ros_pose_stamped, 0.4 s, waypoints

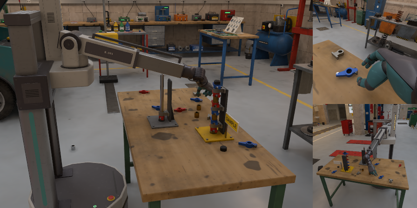R 810 -16 65, -11 48 -87, 97 23 0, 38, tips 15 21 122, 23 74 123, 6 74 123, -8 31 78, -18 32 70. Base. Camera 126 -1647 637, 22 91 -34, 97 -23 0
pose: {position: {x: 0.8103, y: -0.0157, z: 0.0653}, orientation: {x: -0.599, y: -0.759, z: -0.159, w: 0.198}}
gripper: {position: 0.0380}
thumb: {thumb_x: 0.0155, thumb_y: 0.0210, thumb_z: 0.1221}
index: {index_x: 0.0234, index_y: 0.0739, index_z: 0.1231}
middle: {middle_x: 0.0060, middle_y: 0.0743, middle_z: 0.1230}
ring: {ring_x: -0.0085, ring_y: 0.0312, ring_z: 0.0780}
little: {little_x: -0.0185, little_y: 0.0322, little_z: 0.0700}
base: {forward: 0.0000, left: 0.0000, turn_left: 0.000}

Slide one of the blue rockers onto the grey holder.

pose: {position: {x: 0.8245, y: -0.0008, z: 0.0613}, orientation: {x: -0.513, y: -0.818, z: -0.140, w: 0.218}}
thumb: {thumb_x: 0.0156, thumb_y: 0.0208, thumb_z: 0.1221}
index: {index_x: 0.0233, index_y: 0.0733, index_z: 0.1231}
middle: {middle_x: 0.0060, middle_y: 0.0741, middle_z: 0.1230}
ring: {ring_x: -0.0087, ring_y: 0.0316, ring_z: 0.0771}
little: {little_x: -0.0183, little_y: 0.0323, little_z: 0.0703}
base: {forward: 0.0001, left: 0.0000, turn_left: 0.000}
